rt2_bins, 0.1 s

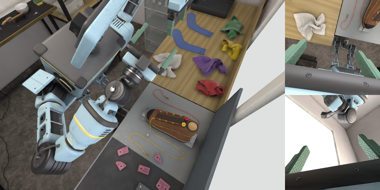R 484 38 557, 14 92 35, -87 -6 50, 110. L 448 263 462, 0 0 -100, 0 -100 0, 110. Base. Camera 652 -301 876, -29 40 -87, 84 54 -4

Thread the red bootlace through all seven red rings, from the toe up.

0 145 122 120 131 157 116 0 128 128 128 128 128 128 0 128 128 128
